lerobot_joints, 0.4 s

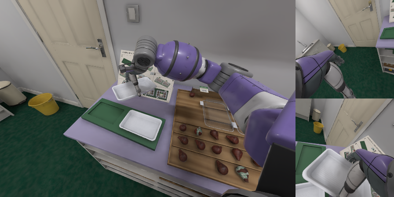R joints 96 56 -58 115 52 -86 56, 548 -221 982, 0 0 -100, 100 -8 0, 96, tips 15 -19 119, 21 111 121, 4 111 123, -13 114 118. L joints 18 70 62 115 83 -107 8, 349 471 1114, 0 0 -100, -100 0 0, 96, tips 15 12 123, 21 -106 124, 4 -106 125, -13 -107 122. Torso joints 398. Base. Head -34 42. Camera 166 -47 1283, 61 -42 -68, -56 -83 0
{"right_j1.pos": 96.2, "right_j2.pos": 56.0, "right_j3.pos": -58.5, "right_j4.pos": 115.1, "right_j5.pos": 52.3, "right_j6.pos": -85.9, "right_j7.pos": 55.8, "right_grip.pos": 100, "right_thumb_x.pos": 15.3, "right_thumb_y.pos": -19.2, "right_thumb_z.pos": 118.8, "right_index_x.pos": 21.2, "right_index_y.pos": 111.1, "right_index_z.pos": 120.9, "right_middle_x.pos": 3.5, "right_middle_y.pos": 110.8, "right_middle_z.pos": 122.6, "right_ring_x.pos": -12.8, "right_ring_y.pos": 113.6, "right_ring_z.pos": 117.5, "left_j1.pos": 17.7, "left_j2.pos": 70.4, "left_j3.pos": 62.3, "left_j4.pos": 115.3, "left_j5.pos": 83.2, "left_j6.pos": -106.6, "left_j7.pos": 8.0, "left_grip.pos": 100, "left_thumb_x.pos": 15.0, "left_thumb_y.pos": 12.0, "left_thumb_z.pos": 123.1, "left_index_x.pos": 21.1, "left_index_y.pos": -105.7, "left_index_z.pos": 124.2, "left_middle_x.pos": 4.0, "left_middle_y.pos": -106.2, "left_middle_z.pos": 125.3, "left_ring_x.pos": -12.5, "left_ring_y.pos": -106.9, "left_ring_z.pos": 121.5, "t1.pos": 397.7, "forward.pos": 0.0, "left.pos": 0.0, "turn_left.pos": 0.0, "pan.pos": -34.4, "tilt.pos": 42.5}

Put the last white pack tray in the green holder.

{"right_j1.pos": 97.1, "right_j2.pos": 36.8, "right_j3.pos": -63.8, "right_j4.pos": 103.5, "right_j5.pos": 38.5, "right_j6.pos": -98.6, "right_j7.pos": 75.1, "right_grip.pos": 100, "right_thumb_x.pos": 14.8, "right_thumb_y.pos": -16.3, "right_thumb_z.pos": 119.7, "right_index_x.pos": 21.0, "right_index_y.pos": 106.7, "right_index_z.pos": 122.4, "right_middle_x.pos": 3.6, "right_middle_y.pos": 108.1, "right_middle_z.pos": 123.2, "right_ring_x.pos": -12.8, "right_ring_y.pos": 113.4, "right_ring_z.pos": 117.6, "left_j1.pos": 17.7, "left_j2.pos": 70.3, "left_j3.pos": 62.3, "left_j4.pos": 115.2, "left_j5.pos": 83.2, "left_j6.pos": -106.6, "left_j7.pos": 8.0, "left_grip.pos": 100, "left_thumb_x.pos": 15.0, "left_thumb_y.pos": 12.0, "left_thumb_z.pos": 123.1, "left_index_x.pos": 21.1, "left_index_y.pos": -105.7, "left_index_z.pos": 124.2, "left_middle_x.pos": 4.0, "left_middle_y.pos": -106.2, "left_middle_z.pos": 125.3, "left_ring_x.pos": -12.5, "left_ring_y.pos": -106.9, "left_ring_z.pos": 121.5, "t1.pos": 397.7, "forward.pos": -0.1, "left.pos": -0.1, "turn_left.pos": 0.0, "pan.pos": -34.3, "tilt.pos": 42.5}
